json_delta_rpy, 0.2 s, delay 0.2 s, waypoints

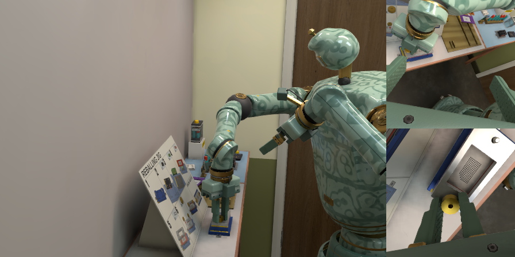R 558 74 762, 0 0 -100, -91 -41 0, 22. L 438 181 1025, 24 -76 -60, -79 -52 34, 110. Camera 911 1238 1307, -22 -95 -22, -98 22 2

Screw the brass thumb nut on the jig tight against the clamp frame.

{"right": {"position": {"x": 0.7, "y": 0.0, "z": 1.1}, "rotation": {"roll": 0.5, "pitch": 0.0, "yaw": -25.5}, "grip": 0.17}, "left": {"position": {"x": -0.1, "y": -0.2, "z": 0.4}}}
